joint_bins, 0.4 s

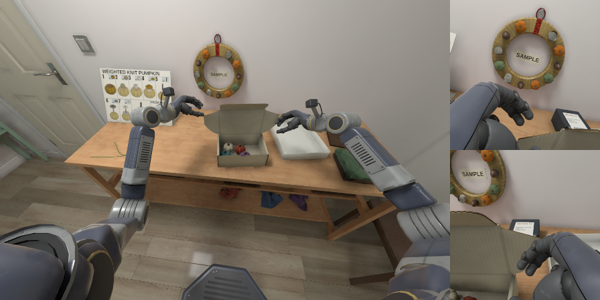R joints 46 72 -70 74 80 -47 36, 669 -160 997, 13 65 -74, 99 -8 10, 35, tips 15 22 124, 24 72 125, 6 71 125, -10 40 66, -22 39 59. L joints 30 46 -24 87 46 -59 39, 670 187 1056, 41 -73 -54, -91 -36 -21, 35, tips 15 -22 124, 24 -71 125, 6 -72 126, -10 -40 66, -21 -39 59. Torso joints 535. Base. Camera 114 10 1398, 69 9 -72, 12 -99 0

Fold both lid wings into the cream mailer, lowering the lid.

97 141 162 42 185 113 78 92 128 128 128 128 128 128 128 128 128 128 128 128 128 128 128 130 139 132 113 119 102 159 92 128 128 128 128 128 128 128 128 128 128 128 128 128 128 128 129 128 128 128
